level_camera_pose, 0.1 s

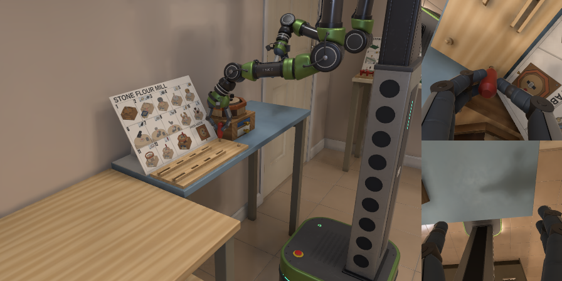R 333 345 1705, 0 100 0, 61 0 79, 126, tips 0 -75 145, 12 74 147, -12 74 147. L 19 489 1337, 1 100 0, -99 1 14, 12, tips 0 13 144, 12 -15 146, -12 -17 146. Base. Camera 1387, -1 38 92, 100 3 0
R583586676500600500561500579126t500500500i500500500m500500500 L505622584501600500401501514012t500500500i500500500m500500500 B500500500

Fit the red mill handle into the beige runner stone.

Rm500499500 L508609587501600500401501515000t500470481i500527487m500527487
